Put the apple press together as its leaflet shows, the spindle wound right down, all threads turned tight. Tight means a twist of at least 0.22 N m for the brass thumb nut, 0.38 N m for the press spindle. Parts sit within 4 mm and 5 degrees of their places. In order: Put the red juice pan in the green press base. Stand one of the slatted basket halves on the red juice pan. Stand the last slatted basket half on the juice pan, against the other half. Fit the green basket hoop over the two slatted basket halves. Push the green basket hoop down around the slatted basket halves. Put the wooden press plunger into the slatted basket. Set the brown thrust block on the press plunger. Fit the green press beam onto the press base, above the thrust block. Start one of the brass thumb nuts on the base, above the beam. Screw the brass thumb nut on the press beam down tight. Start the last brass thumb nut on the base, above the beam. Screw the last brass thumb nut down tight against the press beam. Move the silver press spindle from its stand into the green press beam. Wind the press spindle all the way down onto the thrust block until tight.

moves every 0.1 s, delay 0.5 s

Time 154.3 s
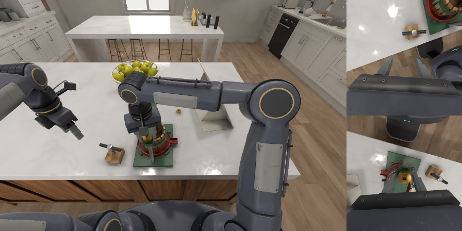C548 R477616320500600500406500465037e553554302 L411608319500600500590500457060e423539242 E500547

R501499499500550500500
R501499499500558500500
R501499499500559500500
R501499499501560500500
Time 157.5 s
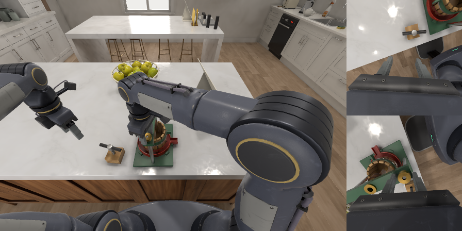C548 R477616321500600500468500405043e534539270 L411608319500600500590500457060e423539242 E500547

R501499499500442500500
R502499498500441500500
R502499498500441500500
R501499498500441500500
R501499499500441500500
R501500499500441500500
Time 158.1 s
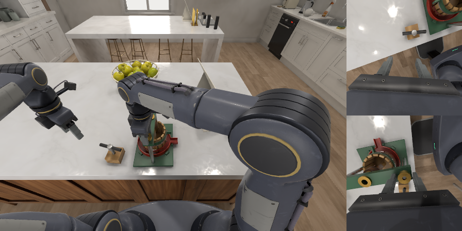C548 R477616321500600500503500400043e535539272 L411608319500600500590500457060e423539242 E500547

R501500499500442500500
R501499498499442500500
R501499498499442500500
R501500499500441500500
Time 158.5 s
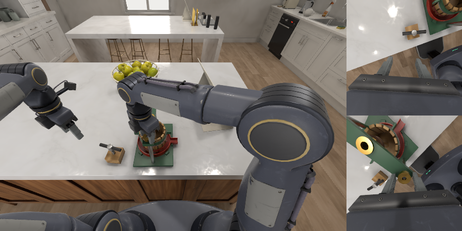C548 R477616321500600500580500440043e539540277 L411608319500600500590500457060e423539242 E500547

R501500499500441501500
R501499499500442501500
R502499499500441500500
R501499499500441500500e507508515
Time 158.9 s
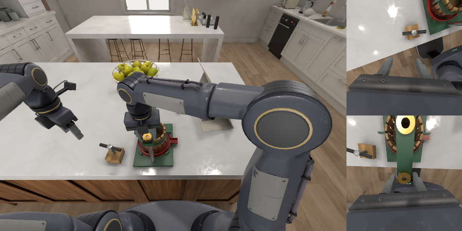C548 R477616321500600500597500524043e543542282 L411608319500600500590500457060e423539242 E500547

R501499499500441500500
R501500499500441500500
R501500498500440500500
R501500498500441500500
